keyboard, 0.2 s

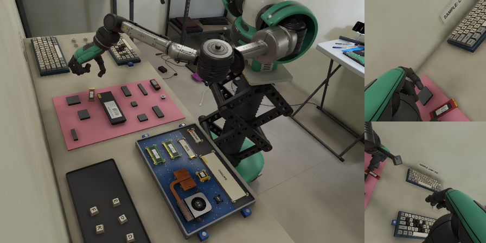R -89 330 1024, 0 100 0, -99 0 -16, 96, tips 15 -12 123, 21 106 124, 4 106 125, -13 107 122, -28 104 102. L -263 530 770, 1 100 0, 98 -1 21, 38, tips 15 -9 120, 16 -79 112, 6 -44 75, -10 -40 66, -21 -39 59. Base. Camera 620, 9 67 73, 99 -14 0

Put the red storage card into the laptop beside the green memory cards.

L> f26 w2 x12 thumb 1 -6 -5 index 1 8 0
